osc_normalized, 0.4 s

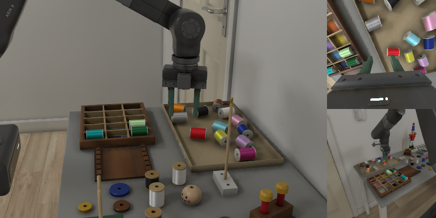R 616 -74 79, -1 0 -100, 95 -31 -1, 51. Base. Camera 357 -985 471, 20 90 -38, 98 -22 1

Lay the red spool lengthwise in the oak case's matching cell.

[0.205, -0.092, -0.097, 0.000, -0.011, -0.128, 0.07, 0.000, 0.000, 0.000]
